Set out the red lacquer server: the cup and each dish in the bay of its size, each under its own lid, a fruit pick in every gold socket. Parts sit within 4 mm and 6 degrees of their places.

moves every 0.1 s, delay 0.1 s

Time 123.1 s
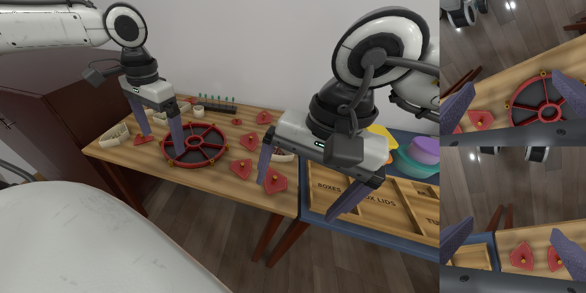C543 R533581298500600500419500558128e591528252 L456582340500600500419500558128e388514309 E536543

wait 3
L498500500500501500500
L497500499500502499500e496504497
L497501498499502498500e495504496
L497501498499502498500e496505497
L496502498499503499500e495507497
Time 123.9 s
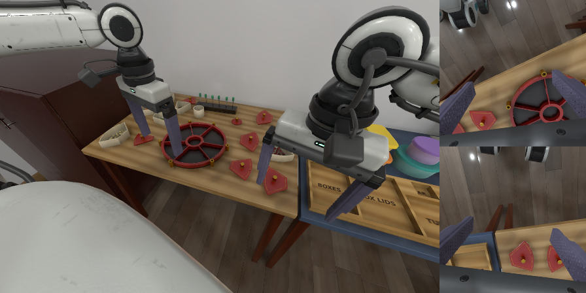C543 R533581298500600500419500558128e591528252 L455582340502600499420502560128e386516308 E536543

L496502497499504498500e494509496
L497502497499505497500e493510496
L498503496499506497500
L498504495499507497500
L500504495498508497500e494515498
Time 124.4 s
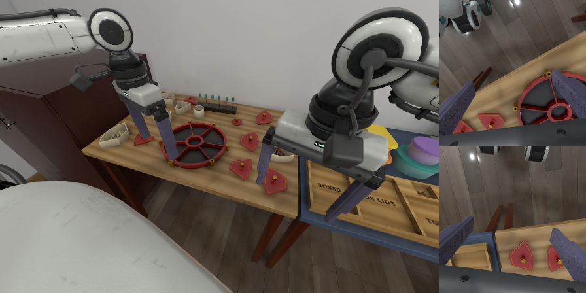C543 R533581298500600500419500558128e591529252 L454584338507600497427507568128e383522306 E536543

L502504494498509497500e496515500
L504505493499511496500e497515500
L506505493499512496500e498516502
L508505492499513496500e500519505
L509504492499514496500e501518506
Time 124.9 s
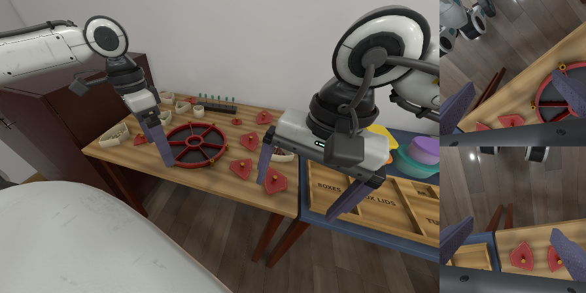C543 R533581298500600500419500558128e591528252 L456586335513599492443514581128e381530306 E536543

L511503492500515496500e502516507
L513503492501517496500e505514509
L513502492501517497500
L513500492501517498500
L513499493502518498500e510509512
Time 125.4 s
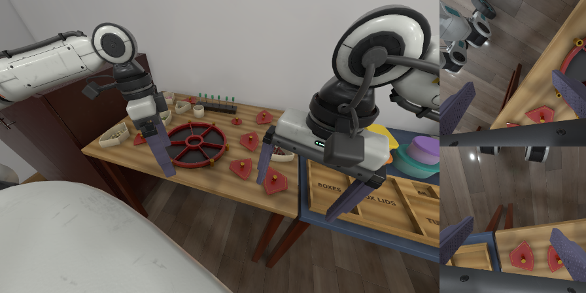C543 R533581298500600500419500558128e591528252 L462587330517598488472516595128e383538310 E536543

Re500499499 L513499493502519498500e510504512
Re500500499 L512499494503518499500e510501512
Re500500499 L511498495504518500500e511500512
Re500499499 L509497495504517501500e511498511
L507496496504516501500e511496509
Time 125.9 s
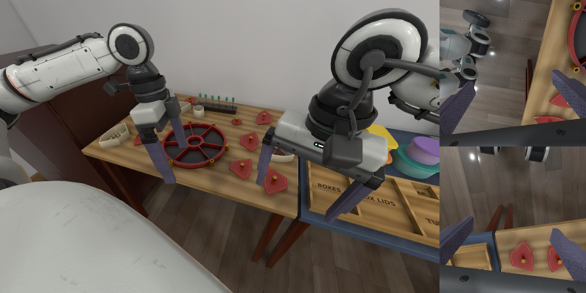C543 R533581298500600500419500558128e591528252 L469586326513598488510510599128e390541318 E536543

Re500500500 L506496498504516501500e510494509
L505496498504515502500e510493508
L503496499504513503500e510491507
L502496500504512503500e507492506
L501496500504511503500e507491505
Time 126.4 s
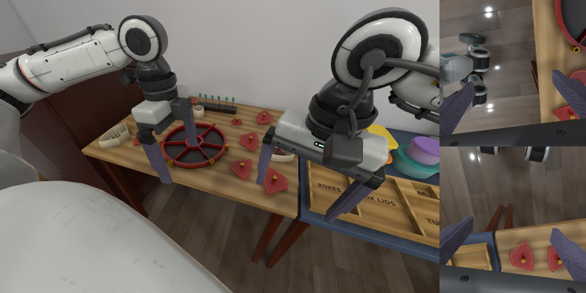C543 R533581298500600500419500558128e591528252 L472584326507600493535504594128e394537322 E536543

L500496500504509503500e507490504
L500496501503508502500e506493503
L500497501502507502500e504493502
L500498501502505502500
L500498501502504502500
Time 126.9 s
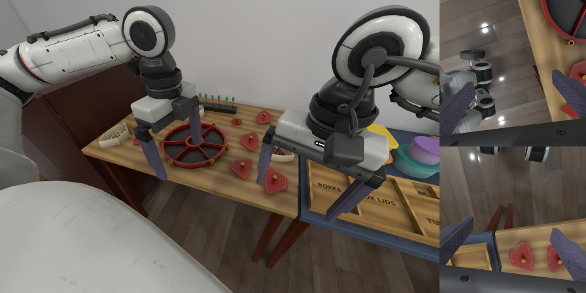C543 R533581298500600500419500558128e591528252 L472582326501600499550501586128e398532324 E536543

hold
L499499500501501500500
hold
L500500500
hold
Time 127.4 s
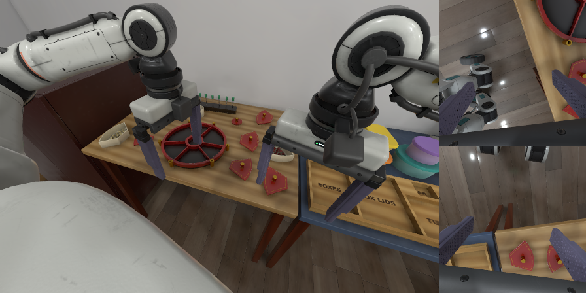C543 R533581298500600500419500558128e591528252 L471582326500600500552500585128e398532325 E536543

hold
B500500501
B500500507
B500500515
B500500524
B500500533
R499500500 L499500500 B500500541
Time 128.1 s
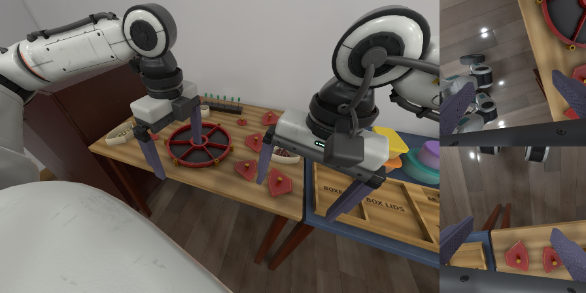C543 R533581298500600500419500558128e590528253 L471582326500600500552500585128e397532323 E536543

B500500548
B500500555
B500500562
B500500567
B500500571
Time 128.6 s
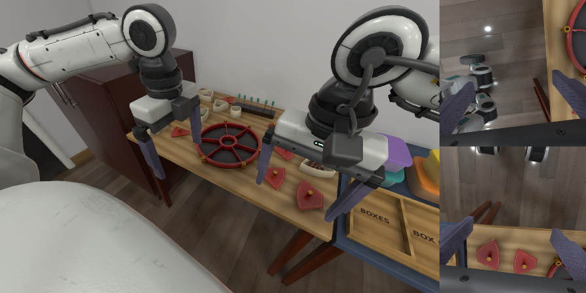C543 R533581298500600500419500558128e590528255 L471582326500600500552500585128e395532322 E536543

L499500500 B500500574
B500500577
R499500501 B500500579
B500500579
R500500500 B500500579
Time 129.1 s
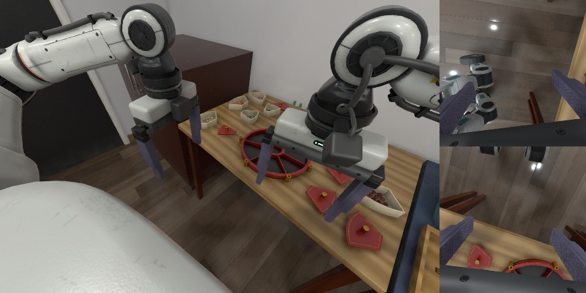C543 R533581298500600500419500558128e590528252 L471582326500600500552500585128e398532324 E536543

B500500577
B500500575
B500500571
B500500567
B500500561
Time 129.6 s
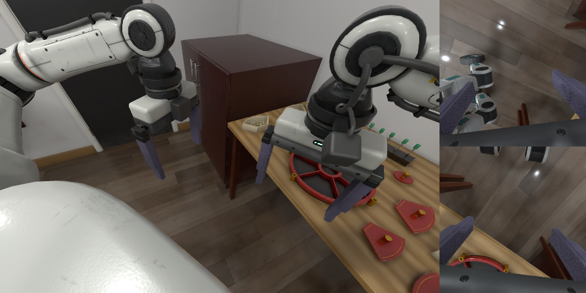C543 R533581298500600500419500558128e590528252 L471582326500600500552500585128e398532324 E536543

B500500555
L501500500 B500500548
B500500541
R501500499 B500500533
B500500525
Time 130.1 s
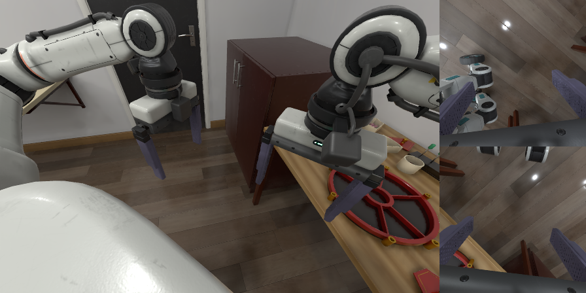C543 R533581298500600500419500558128e590528252 L471582326500600500552500585128e398532324 E536543

B500500516
L501500500 B500500507
R501500500 B504500501
B512500500
L501500501 B523500500
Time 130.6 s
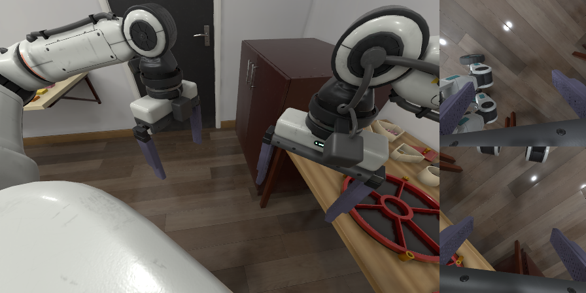C543 R533581298500600500419500558128e592528253 L472582326500600500552499585128e399532326 E536543

B533500500
B542500500
B550500500
B556500500
B561500500
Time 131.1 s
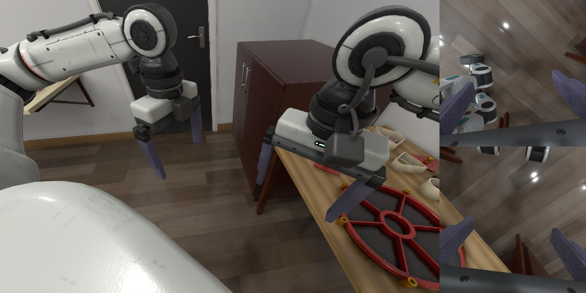C543 R533581298500600500419500558128e591528252 L472581326500600500552499585128e399532325 E536543

B564500500
B565500500
B565500500
B563500499
B560500499
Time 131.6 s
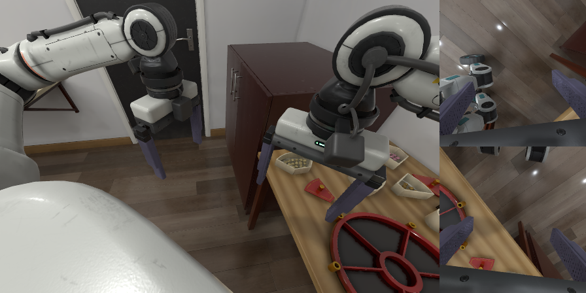C543 R533581298500600500419500558128e591528251 L472582326500600500552500585128e398532325 E536543

B556500500
B549500500
B541500500
B532500500
B523500500
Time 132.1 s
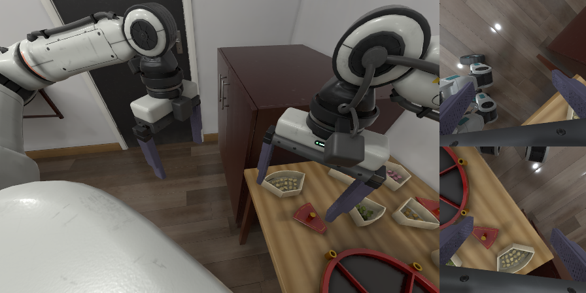C543 R533581297500600500419500558128e591528251 L472582326500600500552500585128e398532324 E536543

B513500500
B505500499
B501500493
B501500483
B503500473
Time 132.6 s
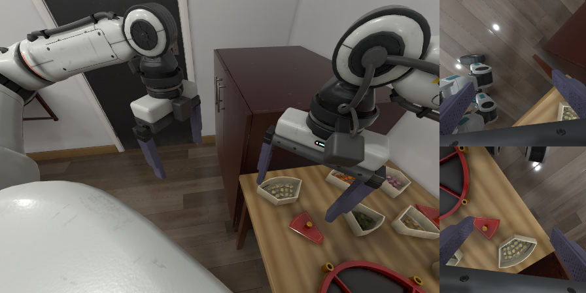C543 R533581298500600500419500558128e591528251 L472582326500600500552500585128e400532326 E536543

B506500464
L501500500 B507500456
R501500500 B508500448
L501500500 B508499440
B509499434
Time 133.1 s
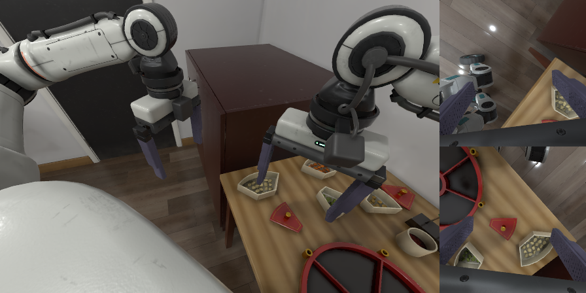C543 R533581298500600500419500558128e592528249 L472582326500600500552500585128e402532327 E536543

B509499430
B510500427
B510500424
B510499422
B510499422
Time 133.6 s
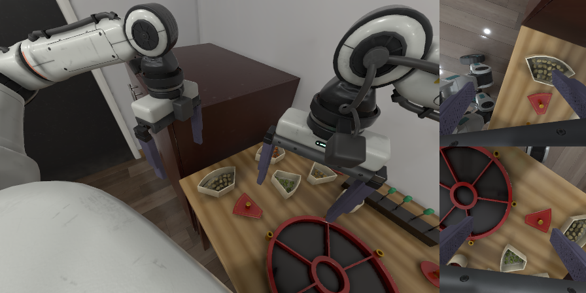C543 R533581297500600500419500558128e592528248 L472582326500600500552500585128e403532328 E536543

R501500499 B511499423
L500500500 B510499426
B509499429
B509500434
B508500440
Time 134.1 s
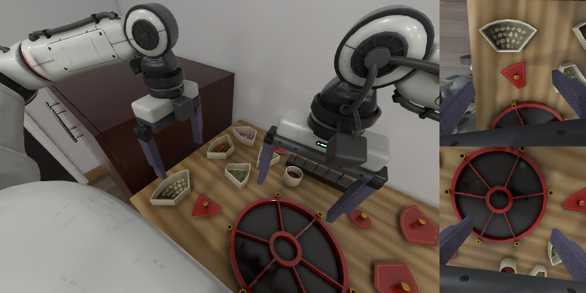C543 R533581297500600500419500558128e592528249 L472582326500600500552500585128e402532328 E536543

B507500447
R499500500 B506500455
B505500463
L499500500 B504499472
B503500481
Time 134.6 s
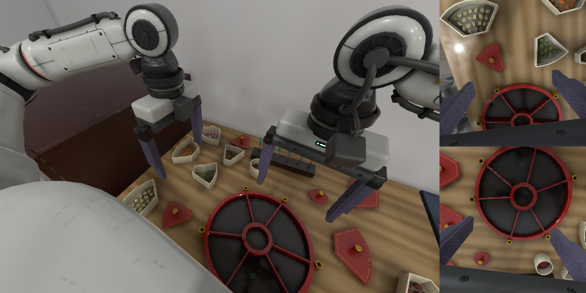C543 R533581297500600500419500558128e591528251 L472582326500600500552500585128e400532326 E536543

B501500491
R499500501 L498500500
hold
L500500500
R500500500
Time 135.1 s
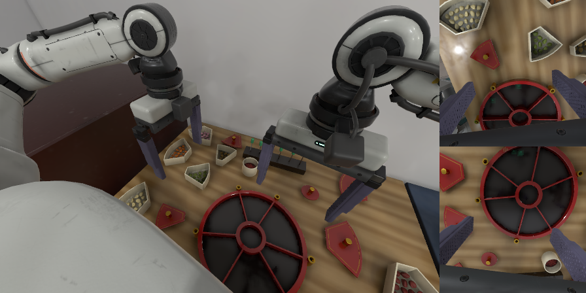C543 R533581298500600500419500558128e591528252 L472582326500600500552500585128e398532325 E536543

hold
hold
E496502
E477510
E449521
E427530
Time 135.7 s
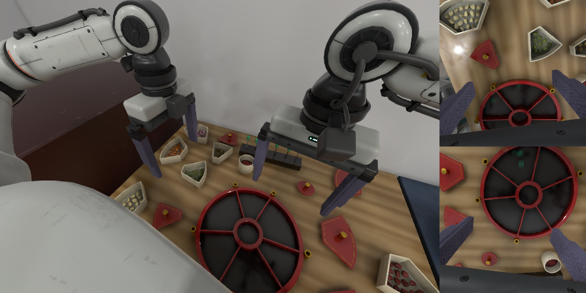C544 R530580300500600500416500554128e590528257 L467581325500600500548500588128e394531320 E533544

E424531
E444523
hold
hold
hold
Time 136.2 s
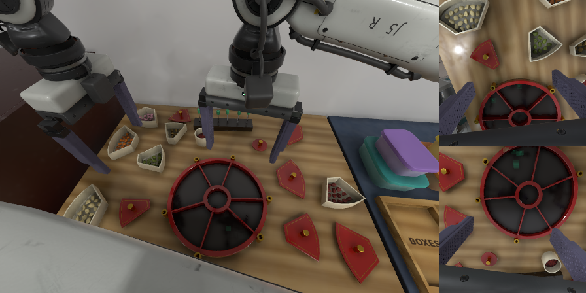C552 R507578308500600500403500525128e577525285 L439579312500600500518500598128e372529285 E515551

hold
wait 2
R504500500500502500476 L498500499500502500476
R510500500500505500500e510492495 L496500497500505499500
R525500500500511500500e524487488 L489500493499512497500
R540500499500517500500 L482501489499519496500
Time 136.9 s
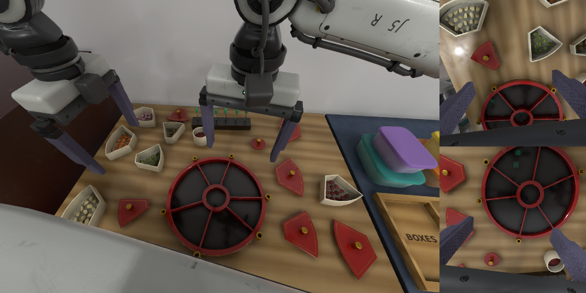C552 R510578308500600500405500531126e582522283 L438579311501600500524500597127e369531281 E514552

R553501499500522500500 L475504485498526495500
R560504499500526500500 L471510483497531495500
R563516499499527500500 L468522481496534495500
R563529499499527500500 L467533480495535496500
R563539500499528499500 L467538480494534496500
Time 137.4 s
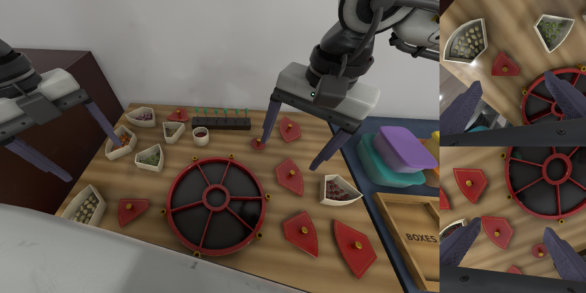C552 R542583308499600500429499570104e608528267 L422586302509599491572499570104e360539259 E514552

R564543499500528499500e535520461 L467540480494534497500
R563545499500527499500e530518460 L466541480494534498500e499507477
R561545499500526500500e524521463 L466541481494533498500
R555543500500524500500e517522469 L470539485495529499500e501504491
R547539499500520499500 L476534487496523500500e500496495
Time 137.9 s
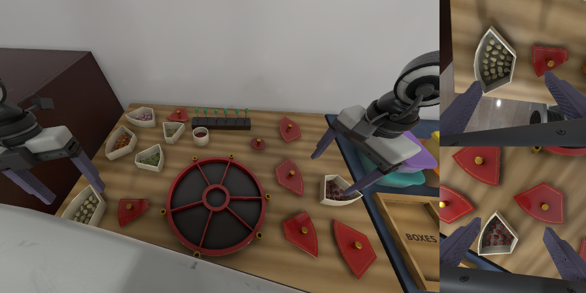C552 R576607307499600500474500597104e623540246 L404609291504596474599499513104e359542246 E514552

R530528500500513499500 L484524492498515501500e500495498
R515516500500506499500 L492513496499508501500
R505506500 L497505499
R501502500
hold
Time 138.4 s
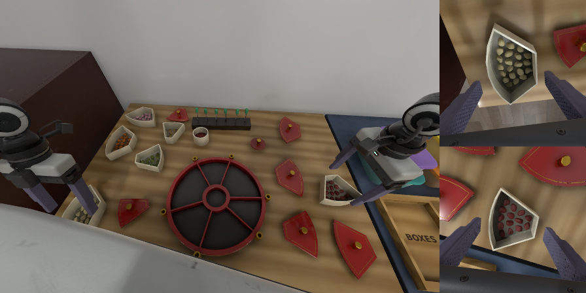C552 R588619307500600500491500600104e625543242 L398618288498595470600500493104e359541246 E514552

hold
R500499500500501500500 L501503501
R500499500 L501507501
L501512500
L501515500
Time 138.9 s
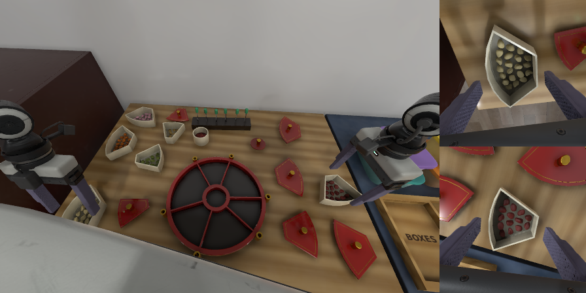C552 R588619307500600500491500600104e625543242 L398621288498595470600500493104e359541247 E514552

L500515500
L500513500
L500510501
L500506500
L500502500
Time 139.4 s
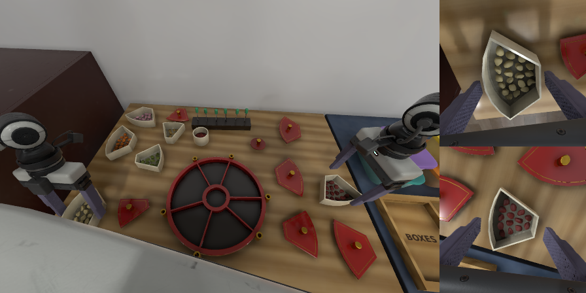C552 R588619307500600500491500600104e625543242 L398628288498595470600500493104e359541249 E514552

hold
L500500500500500500473
hold
hold
hold
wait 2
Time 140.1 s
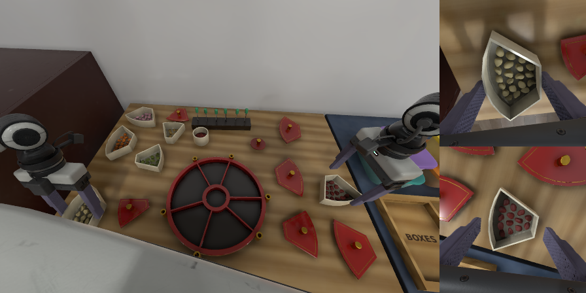C552 R588619307500600500491500600104e625543242 L398628288498595470600500493088e359541249 E514552

hold
hold
L500496500
L502490501
L509480503501501500500
L517473504500502500500
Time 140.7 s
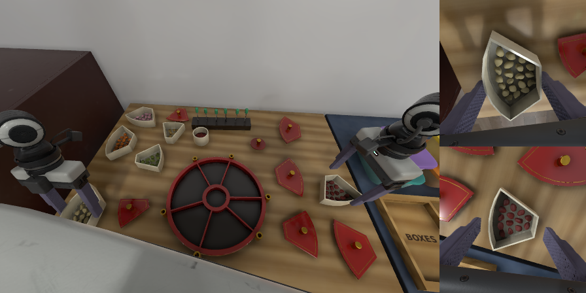C552 R588619307500600500491500600104e625543242 L399625289498596471600500493088e359541249 E514552

L531475508499504500500
L543482512499505500500
L551491515500506500500
L555497515500507499500
Re500500501 L556500515500507499500e528493562
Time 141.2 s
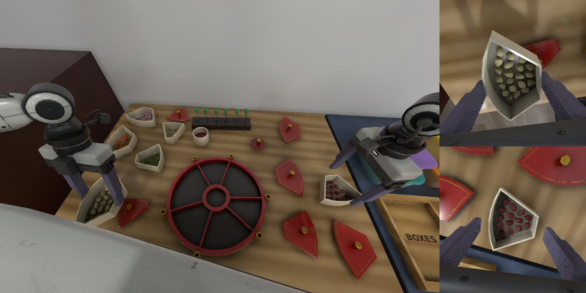C552 R588619307500600500491500600104e625543242 L420615295494596471599501484088e363539267 E514552

L556500516500506499500
L556499516500506499500
L556500516501506499500
L555502516501506499500
L554503516500506499500e550498538
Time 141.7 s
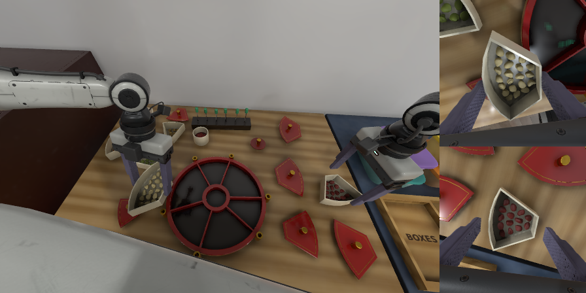C552 R588618307500600500491500600104e625542242 L454615304490595472595501470088e389536305 E514552

L547504514500506499500e546499529
L537504511501504499500e538502520
L523503507501502499500e521501510
L511501504
L504501502
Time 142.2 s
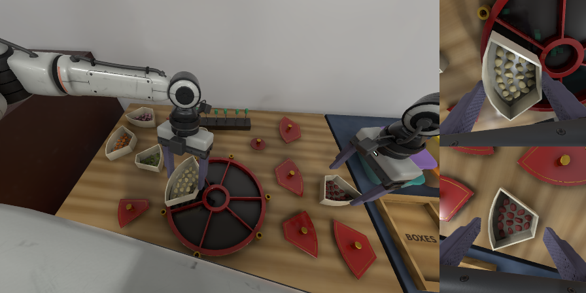C552 R588618307500600500491500600104e625542242 L471617308489596473593500463088e406536315 E514552

hold
L500500501500501500500
hold
hold
R499503500 L500503499
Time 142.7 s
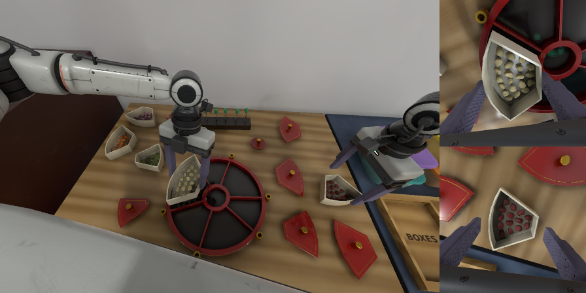C552 R588618307500600500491500600104e625542242 L472617309489596473593500463088e407536315 E514552

R499507500 L500506499
R500512500 L500511500
R500516500 L500514500
R499516500 L500515500
R500513500 L500512500
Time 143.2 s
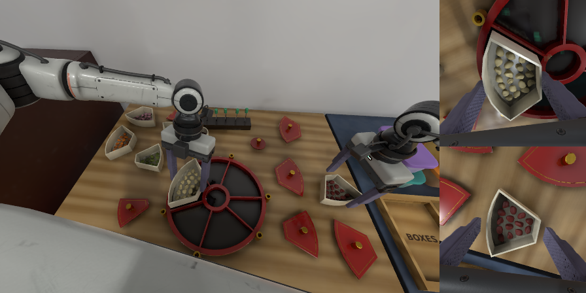C552 R587624307500600500491500600104e625544243 L472622309489596473593500463088e408538315 E514552

R500509500501500500500 L500508500
R500505500 L500505500
R500503500
hold
R500500500
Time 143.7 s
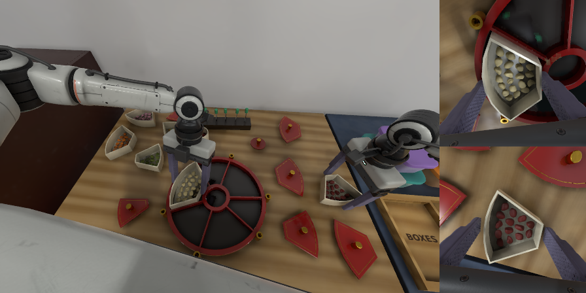C552 R587628307500600500491500600104e625546243 L472625309489596473593500463088e408541315 E514552

R500499500500500500473 L500501500500500500510
L500501500500500500507
hold
hold
hold
hold
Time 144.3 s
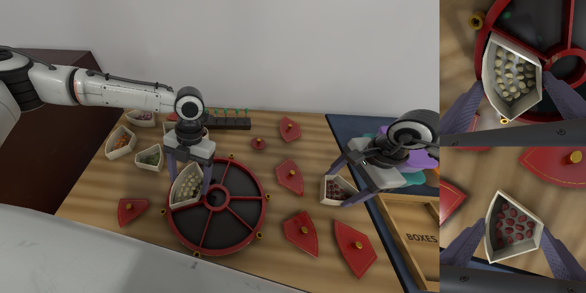C552 R587627307500600500491500600087e625546243 L472626309489596473593500463095e408541315 E514552

hold
hold
R499495500 L500497500
R495488499500501500500 L500493500
R484476497500504500500 L500487500
R472467494500507500500 L499482500500499500500
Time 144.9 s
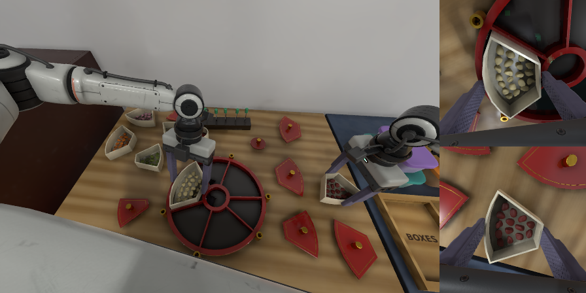C552 R586624306500600500493500600087e625545243 L472624309489596473593500463095e408540315 E514552

R459471492500509500500 L496484502500498500500
R448481490499511500500 L492489506501497500500
R442491489499513500500 L482495514504492499500e479492490
R441497489500513501500 L471499521507487498509
R441500488500513501500 L460500527508484498500
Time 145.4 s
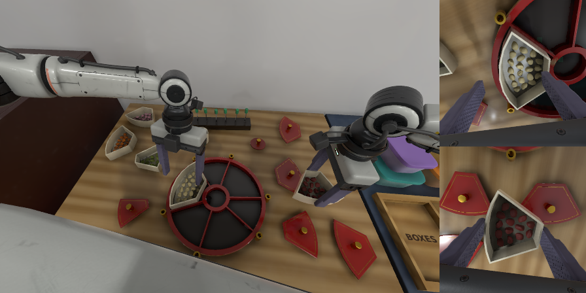C552 R556614301501600500516499599087e617543257 L464618315494597478597500475095e397536310 E514552

R440501488500514501500 L455501531510481498500
R440500488500514501500e465502537 L453501534511480499500
R441500488500513501500e460501536 L453501533510481500500
R442500488500513501500 L459501528509483501500
R441500488500514501500 L467501522508486501500
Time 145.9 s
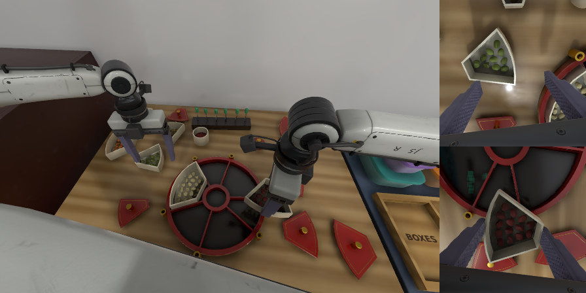C552 R523613294500600500541500591087e596544278 L439618332501600495599500511104e378537294 E514552

R441499489500514500500 L480501514505492501500
R441499489500513500500 L490501507502496501500
R441500489500513501500
R443501488500513501500 L499500501
R450501490501512501500 L500500500
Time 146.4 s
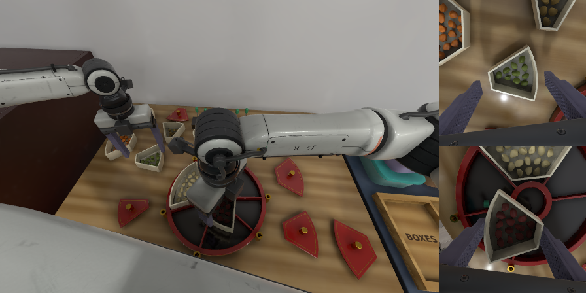C552 R490613288501600500563500578087e564547289 L433618336500600500598500519104e375537291 E514552

R459501492501509501500
R474500496500506501500
R488500498500503501500
R496500500
hold
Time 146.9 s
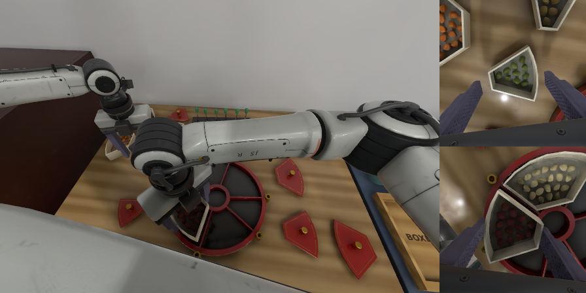C552 R477614285500600500571500571087e552547290 L433618336500600500598500519104e375537291 E514552

hold
R501502500 L500501500
R501504499 L500503500
R500509499 L501507500e501499501
R500513500 L501511500e501500502
R500516500 L500513500e502501502
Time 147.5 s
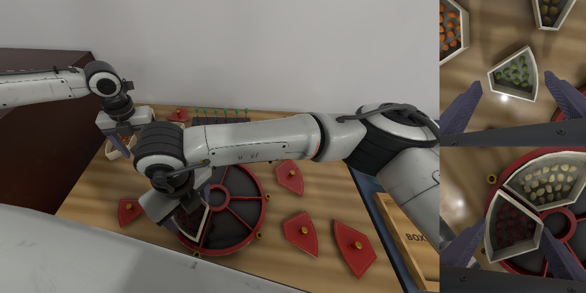C552 R477616285500600500570500571087e552548290 L434620336500600500598500519104e375537291 E514552

R500516500 L500514500
R500515500 L500511500
R500513500 L500510500
R500509500 L500507500
R500505500 L500504500
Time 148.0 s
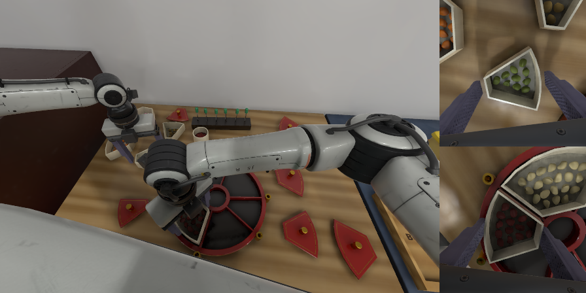C552 R477625285500600500570500571087e552553289 L434627336500600500598500519104e376539292 E514552

L501502500
hold
L500500500
R500501500500500500510 L500500500501501500473
R500501500500500500507
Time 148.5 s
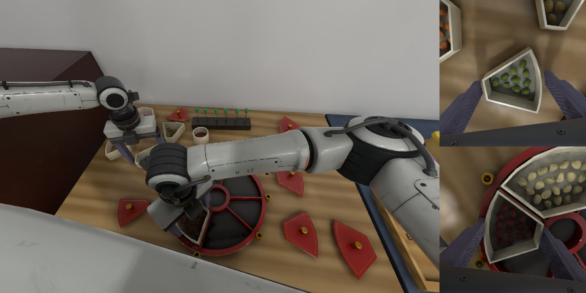C552 R477626285500600500570500571087e552553289 L434628336500600500598500519104e377539292 E514552

L500500500500500500500
hold
hold
hold
hold
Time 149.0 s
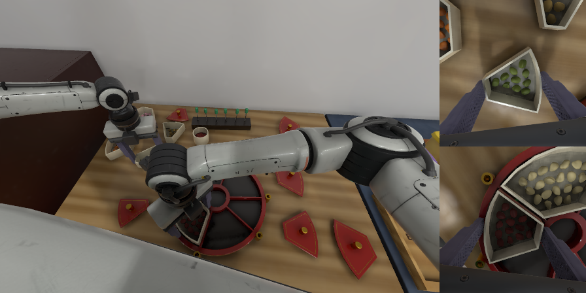C552 R477626285500600500570500571094e552553289 L434628336500600500598500518088e376539292 E514552

hold
R500497500 L500495500
R500493500 L500488500
R501487500 L502477499500498500500
R502483499500501500500 L505469498500496500500
R510486498499503500500 L515471497500489500500
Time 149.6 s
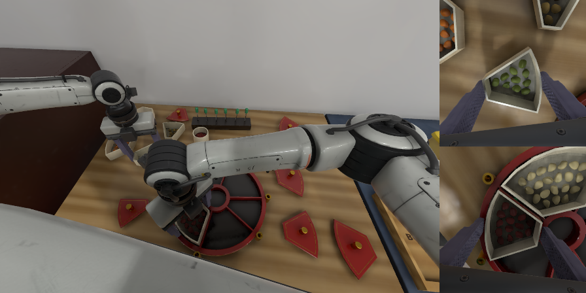C552 R477623285500600500570500571094e552552289 L434623336500600500598500520087e376538291 E514552

R520491497499506499460 L526480494499481500500
R535496495498511499460 L536490493499474500500
R548499493498515498460 L544496491500469500500e526494526
R556500492498517498500 L547499490500466500500e530492527
R559500491497518498500 L547500490500465500500
